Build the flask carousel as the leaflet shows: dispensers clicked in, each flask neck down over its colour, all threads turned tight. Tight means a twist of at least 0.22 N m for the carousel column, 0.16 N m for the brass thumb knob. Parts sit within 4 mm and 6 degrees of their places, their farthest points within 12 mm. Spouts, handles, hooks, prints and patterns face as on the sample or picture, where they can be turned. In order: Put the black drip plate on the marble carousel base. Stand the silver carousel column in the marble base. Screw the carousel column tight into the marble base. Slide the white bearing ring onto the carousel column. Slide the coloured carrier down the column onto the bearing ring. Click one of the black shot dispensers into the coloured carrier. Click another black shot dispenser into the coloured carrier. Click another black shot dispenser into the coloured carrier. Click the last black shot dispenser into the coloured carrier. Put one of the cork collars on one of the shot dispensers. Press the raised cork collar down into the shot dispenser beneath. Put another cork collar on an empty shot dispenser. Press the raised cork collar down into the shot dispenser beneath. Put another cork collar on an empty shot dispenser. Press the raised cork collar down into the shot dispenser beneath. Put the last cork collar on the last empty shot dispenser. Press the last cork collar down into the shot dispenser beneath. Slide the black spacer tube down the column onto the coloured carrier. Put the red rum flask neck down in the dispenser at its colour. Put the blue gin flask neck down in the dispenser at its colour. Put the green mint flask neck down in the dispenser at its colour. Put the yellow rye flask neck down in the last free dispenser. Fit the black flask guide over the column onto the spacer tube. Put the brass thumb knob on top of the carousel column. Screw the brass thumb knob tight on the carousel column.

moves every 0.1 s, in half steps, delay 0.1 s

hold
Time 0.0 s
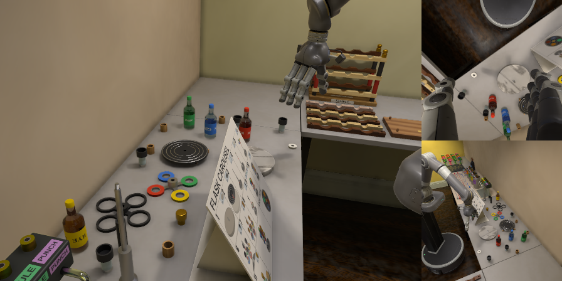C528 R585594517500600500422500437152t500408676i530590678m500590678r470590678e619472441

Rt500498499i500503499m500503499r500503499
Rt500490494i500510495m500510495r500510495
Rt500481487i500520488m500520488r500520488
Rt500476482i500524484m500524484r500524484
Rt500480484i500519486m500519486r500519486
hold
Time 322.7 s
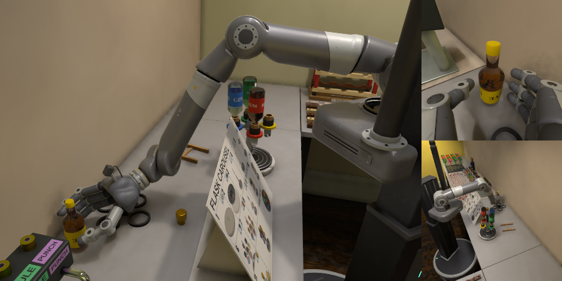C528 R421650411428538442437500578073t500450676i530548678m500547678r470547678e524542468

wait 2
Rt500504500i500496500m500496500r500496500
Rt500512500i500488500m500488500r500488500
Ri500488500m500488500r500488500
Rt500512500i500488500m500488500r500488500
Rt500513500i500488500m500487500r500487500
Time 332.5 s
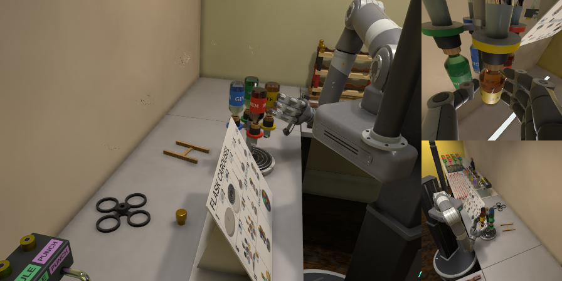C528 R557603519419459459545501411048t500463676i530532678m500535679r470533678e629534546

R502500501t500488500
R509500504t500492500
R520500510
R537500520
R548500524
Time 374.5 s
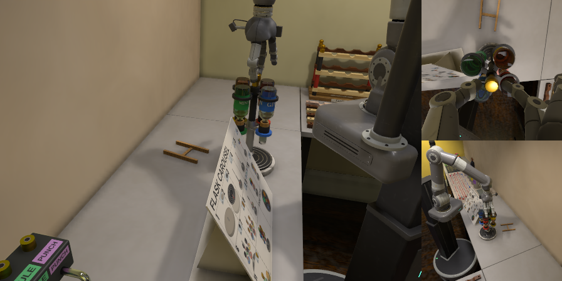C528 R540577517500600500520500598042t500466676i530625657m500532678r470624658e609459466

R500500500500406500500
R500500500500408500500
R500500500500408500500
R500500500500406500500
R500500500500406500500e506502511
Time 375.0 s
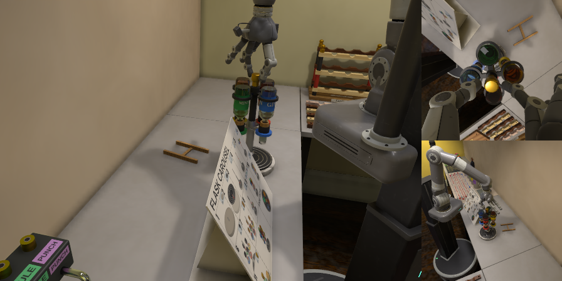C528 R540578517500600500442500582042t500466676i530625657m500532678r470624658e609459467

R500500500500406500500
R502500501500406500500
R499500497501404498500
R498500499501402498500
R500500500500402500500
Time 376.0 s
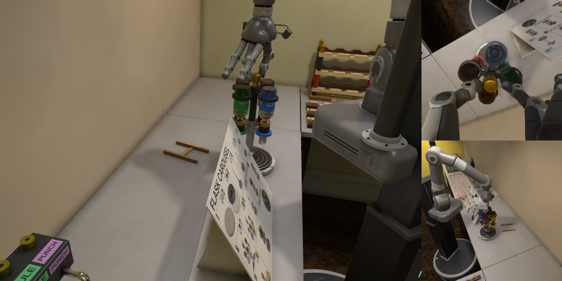C528 R540578517500600500441500419042t500466676i530624657m500532678r470624658e611459469

R500500500501402498500e509502515
R500500500500406500500
R502500501500428500500
R501500498500454500500
R498500499500476500500
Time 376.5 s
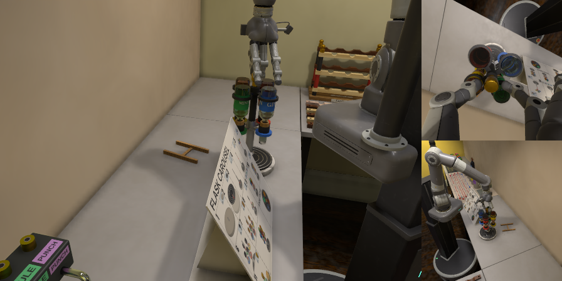C528 R540578517500600500522500402042t500466676i530624657m500532678r470624658e613459471

hold
hold
hold
Rt500504500m500496500
Rt500512500m500488500
Rt500512500m500487500
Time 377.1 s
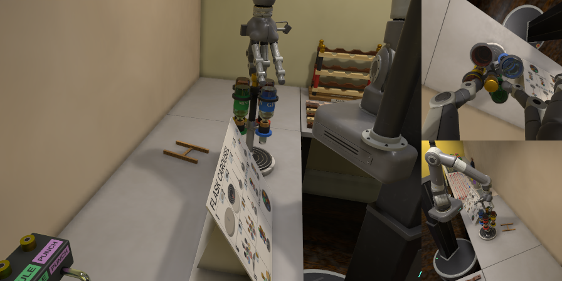C528 R540578517500600500525500403038t500468676i530624657m500529678r470624658e613460472

Rt500512500m500487500
Rt500504498i500499501m500493497
Rt500514494i500495505m500477489r500498502
Rt500524489i500493506m500462480r500494505
Rt500528487i500493506m500459477r500491508
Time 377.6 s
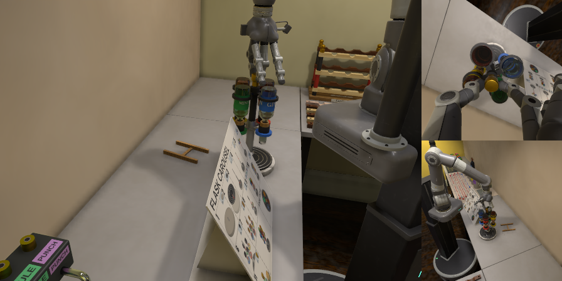C528 R540578517500600500525500403025t500474676i530623658m500523679r470623658e613460472

Rt500529487i500492506m500458477r500491507
R501498498500508500500i500492506r500492506
R501498498500516500500i500492506m500458478r500494504
R501498498500532500500i500492505
R501498498500548500500i500492505
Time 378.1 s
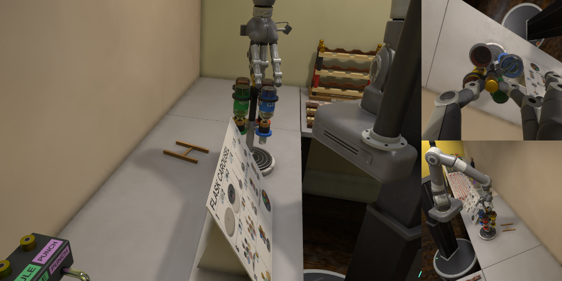C528 R540578517500600500519500402024t500475676i530612668m500522678r470608670e613459472

R501498498500570500500r500502498
R500498500500590500500i500494503
R500498500500598500500
R501498498500600500500i500496502
R501498498500600500500i500496502
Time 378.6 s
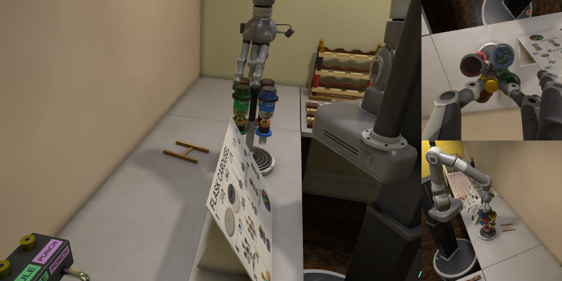C528 R540578517500600500450500413024t500475676i530601674m500522678r470602674e611459470

R501498498500600500500
R501498498500598500500
R501498498500594500500i500497501
R500498500500594500500
R500498500500594500500
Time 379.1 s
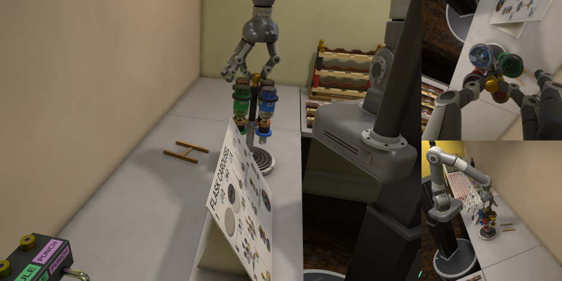C528 R540578517500600500400500490024t500475676i530597676m500522678r470602674e610459469

R498498499502594501500
R498498499502594501500
R500498500500594500500
R500498500500594500500
R500498500500594500500
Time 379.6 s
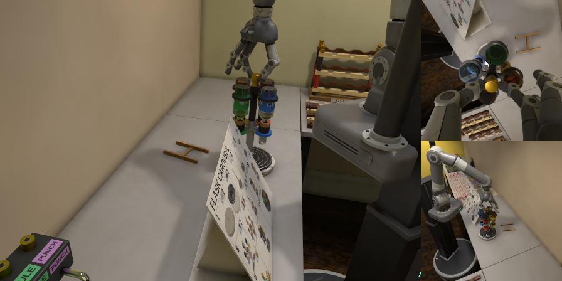C528 R540578517500600500432500573024t500475676i530595676m500522678r470602674e609459468

R500498500500594500500
R500498500500594500500
R500498500502594501500
R500498500502594501500
R500498500500594500500
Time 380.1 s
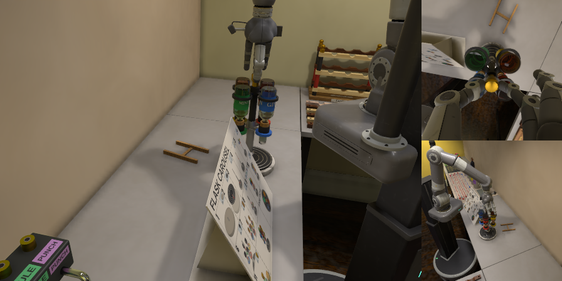C528 R540578517500600500516500599024t500475676i530595676m500522678r470602674e609459467

R500498500500594500500
R500498500500594500500
R500498500500594500500
R500498500500594500500
R500498500502594501500
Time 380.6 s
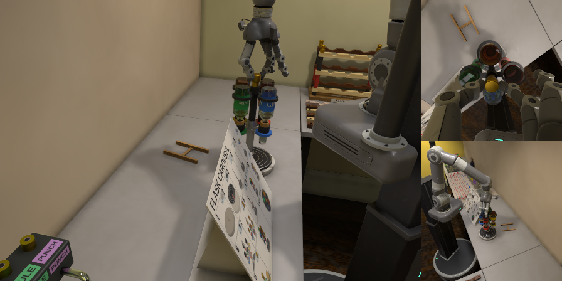C528 R540578517500600500588500547024t500475676i530595676m500522678r470602674e608459466

R500498500502594501500
R502498501500594500500
R500498500500594500500
R500498500500580500500
R502498501500554500500
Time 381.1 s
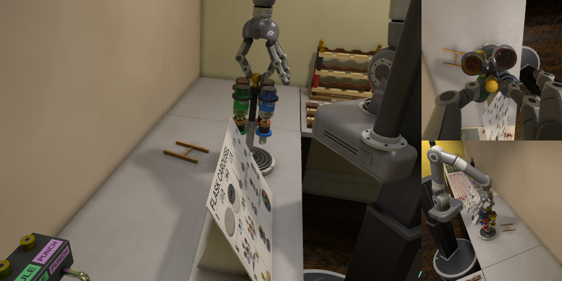C528 R540578517500600500588500452024t500475676i530595676m500522678r470602674e608459465

R502498501500530500500
hold
hold
Rt500527488m500460479r500506497
Rt500513495m500479492r500503498
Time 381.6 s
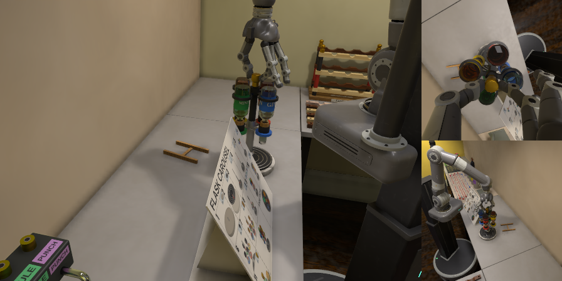C528 R540578517500600500577500436024t500475676i530595676m500522678r470602674e608459465

R502498501500498500500t500499500m500500501r500499500
R502498501500492500500t500498500m500501500r500496503
R502498501500484500500t500498500m500503500r500499501
R500500500500468500500t500497499m500503499
R500500500500450500500t500493500i500510495m500508500r500507495
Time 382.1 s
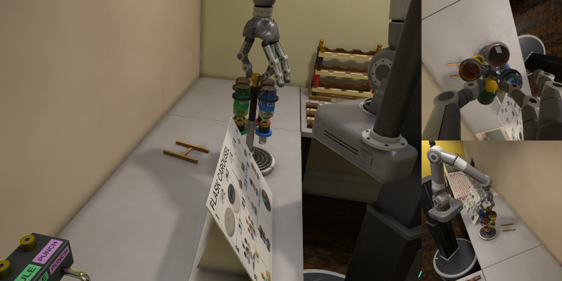C528 R540578517500600500581500441029t500472676i530595676m500525679r470602674e608459465

R500500500500428500500i500519490m500506500r500514490
R500500500500410500500t500496500i500520488r500511492e507500505
R500500500500404500500i500515490r500517487
R502500501500404500500i500510492
R500500500500402500500i500510491r500509493
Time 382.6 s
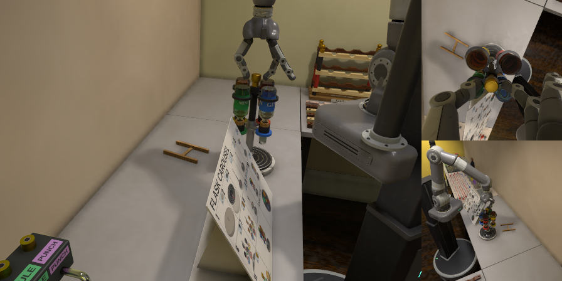C528 R540578517500600500600500509042t500466676i530614666m500531678r470612667e608459466

R498498499500402500500i500505496r500505496
R500498500498404499500i500505496r500505496
R500500500498404499500r500504496
R500500500500402500500i500503497
R500500500500402500500
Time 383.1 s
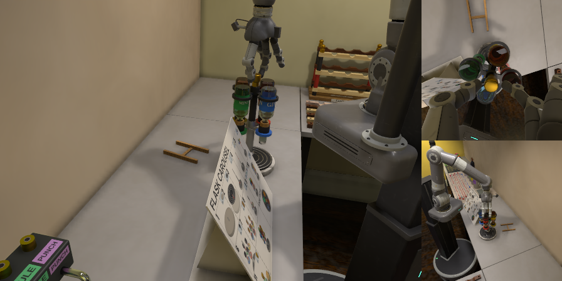C528 R540578517500600500551500586042t500466676i530623659m500531678r470623659e609459467

R500500500500404500500i500503497
R499500502500404500500
R500500500500404500500
R501500498500402500500
R500500500500404500500e507500509
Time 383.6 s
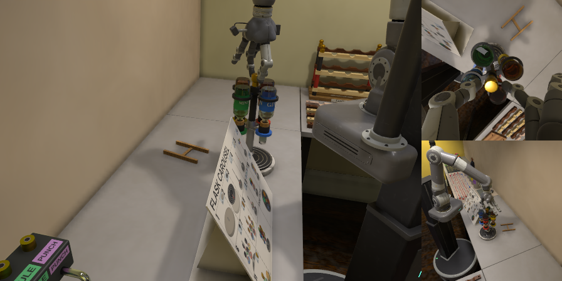C528 R540578517500600500451500587042t500466676i530622659m500531678r470624657e609459467

R500500500498404499500
R502500501498404499500
R498500499500404500500
R499498497500404500500
R500500500500404500500
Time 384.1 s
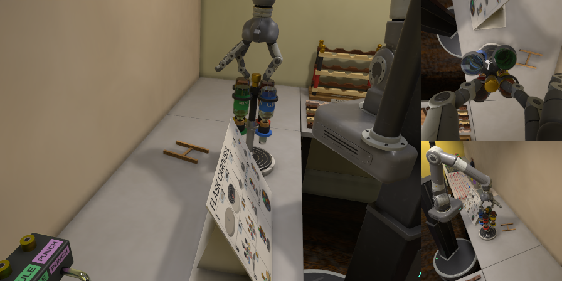C528 R540578517500600500401500512042t500466676i530622659m500531678r470624657e610459469

R502500501500404500500
R502500501500402500500
R500500500500402500500
R500500500500404500500
R500500500500404500500
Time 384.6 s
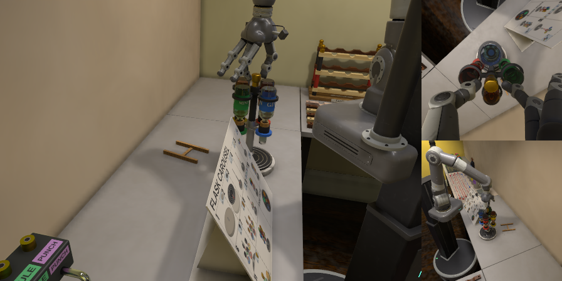C528 R540578517500600500432500427042t500466676i530622659m500531678r470624657e611459470

R503500499500404500500e510502508
R501500498500404500500
R502500501500422500500
R500498500500448500500
R500500500500472500500
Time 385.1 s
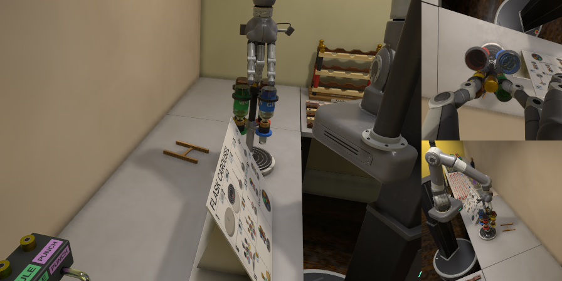C528 R540578517500600500509500400042t500466676i530622659m500531678r470624657e613460472

R500500500
hold
hold
Rt500505500i500502498m500493499
Rt500511500m500487499
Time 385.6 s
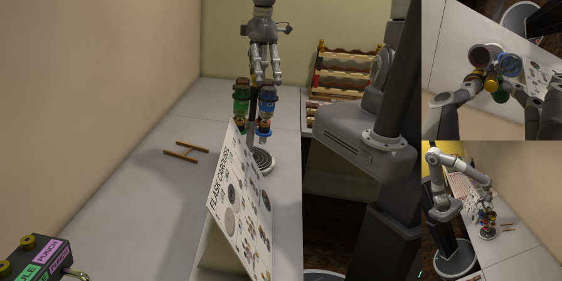C528 R540578517500600500516500401042t500466676i530622659m500531678r470624657e613460472

Rt500511500m500487500
Rt500512500i500503497m500489500
Rt500506498i500503498m500490496r500499501
Rt500516493i500499500m500474488r500494505
Rt500525488i500495504m500460478r500493506
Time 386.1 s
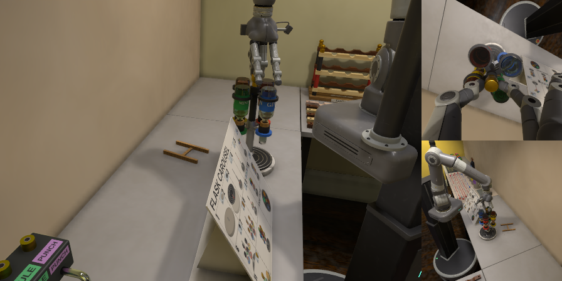C528 R540578517500600500516500401026t500473677i530622659m500523679r470624657e613460472

Rt500527488i500492506m500460478r500492506
R500498500500502500500t500528488i500492506m500458478r500492506
R500498500500510500500i500492506r500492506
R500498500500520500500i500492505r500492505
R500498500500536500500i500492505r500492505
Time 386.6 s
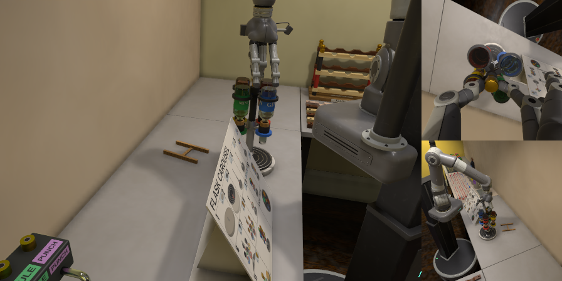C528 R540578517500600500508500400024t500474676i530610668m500522678r470611668e613460472

R500498500500554500500i500492505r500492505
R500498500502576501500i500492505r500492505
R500498500502590501500i500492504r500492504
R500498500500596500500i500495502r500493504
R500498500500596500500i500497501r500494503
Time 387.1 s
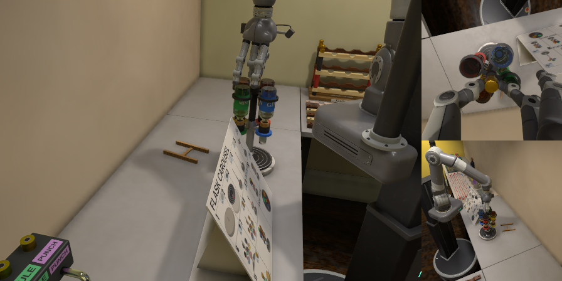C528 R540578517500600500439500421024t500474676i530598675m500522678r470599674e611459470

R500498500500598500500i500497501
R500498500500596500500
R500498500500596500500
R500498500500596500500
R500498500500598500500
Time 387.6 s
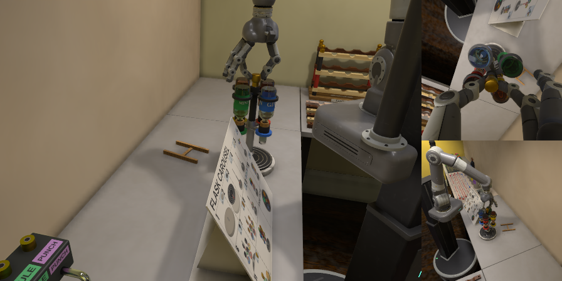C528 R540578517500600500400500493024t500474676i530595676m500522678r470595676e610459469

R500498500500598500500
R500498500500596500500
R500498500500596500500
R500498500500598500500
R500498500500596500500
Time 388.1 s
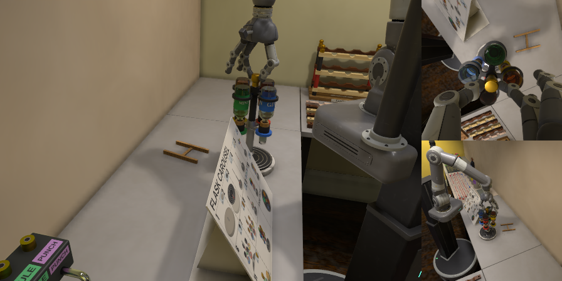C528 R540578517500600500436500577024t500474676i530595676m500522678r470595676e609459468

R500498500500596500500
R500498500500596500500
R500498500500596500500
R500498500500598500500
R501498498500598500500
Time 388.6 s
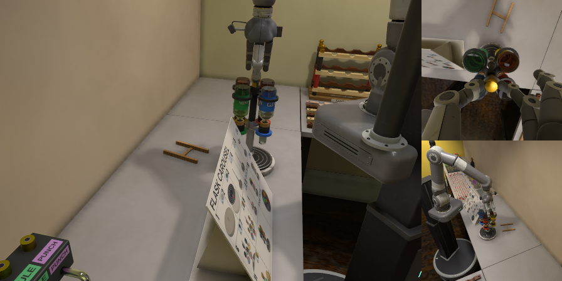C528 R540578517500600500524500597024t500474676i530595676m500522678r470595676e609459467

R501498498500596500500
R500498500500596500500
R500498500500596500500
R500498500500596500500
R500498500500596500500
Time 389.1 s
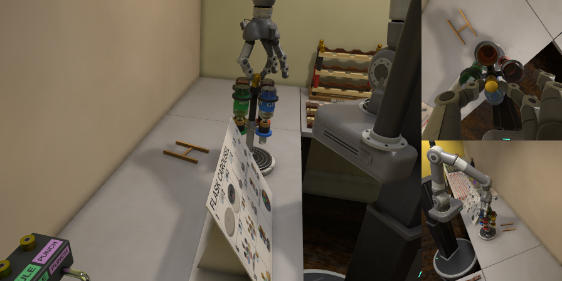C528 R540578517500600500593500538024t500474676i530595676m500522678r470595676e608459466

R500498500502596501500
R500498500502596501500
R500498500500594500500
R500498500500574500500
R500498500500548500500
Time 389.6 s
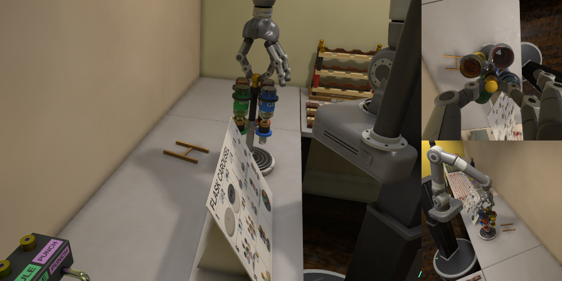C528 R540578517500600500584500446024t500474676i530595676m500522678r470595676e608459465

R500498500500524500500
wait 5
R500496500
hold
hold
Rt500516494m500475490
R500496500499498502500t500501500m500497500
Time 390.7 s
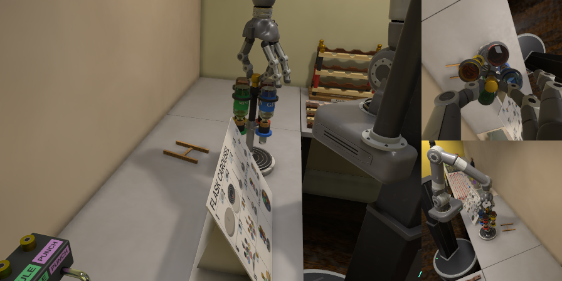C528 R540578517501600500578499438024t500474676i530595676m500522678r470595676e607459465

R500496500499492502500t500499500m500501500
R500498500502484501500t500497500m500502500
R500500500502468501500t500497499m500503499
R500500500500450500500t500493499i500507497m500507499r500507497
R500500500498430499500t500495500i500518490m500507499r500517491
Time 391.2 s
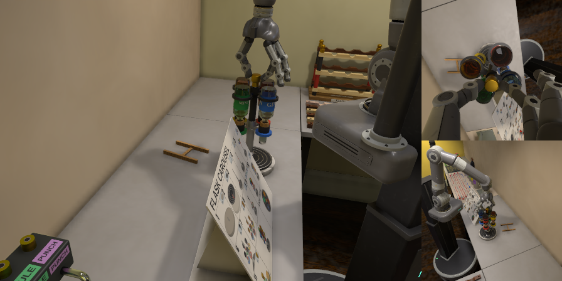C528 R540578517500600500589501454032t500471676i530596676m500526678r470595676e608459465

R500500500500414500500i500520488m500505500r500517490e505500509
R500500500500406500500i500516489r500514490
R502500501500404500500i500513490r500512491
R500500500500404500500i500509493r500511491
R500500500500406500500i500506495r500508493
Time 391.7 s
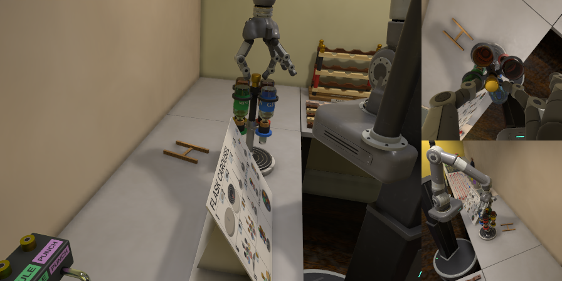C528 R540578517500600500589500545041t500467676i530622659m500532678r470620661e609459466

R500500500500406500500
R500500500500406500500r500503498
R500500500500406500500
R500500500500406500500
R500500500500406500500
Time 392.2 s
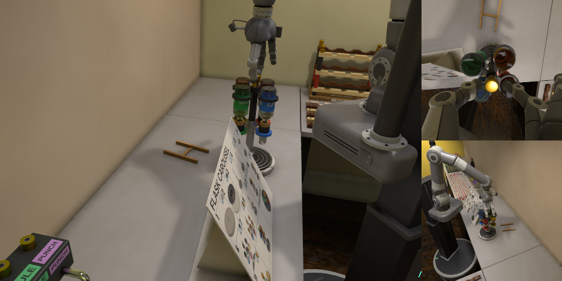C528 R540578517500600500527500596041t500467676i530624657m500532678r470625656e609459467

R500500500500406500500
R500500500500406500500
R500500500500406500500
R500500500500406500500
R500500500500406500500
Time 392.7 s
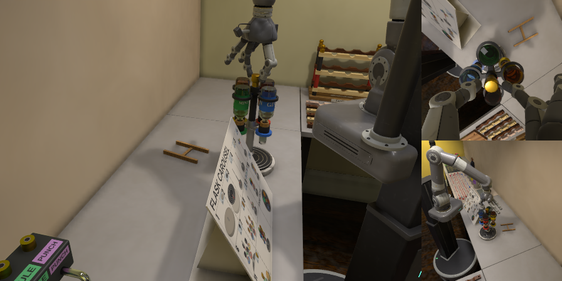C528 R540578517500600500433500574041t500467676i530624657m500532678r470625657e609459467

R500498500501404498500
R500498500501404498500
R500500500500406500500e507502509
R500500500500406500500
R502500501500406500500
